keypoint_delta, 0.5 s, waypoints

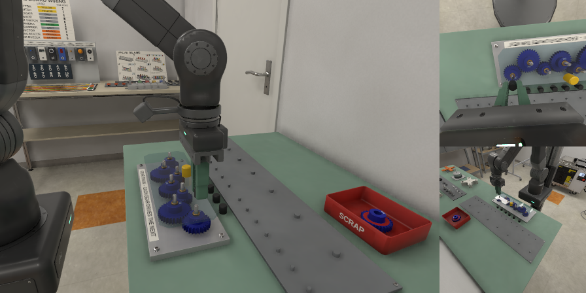R -29 241 420, 0 100 0, -33 0 94, 17. Base. Camera 323, 1 35 93, 100 -3 0

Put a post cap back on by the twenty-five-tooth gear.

R494509498494500515505500484 B500500500
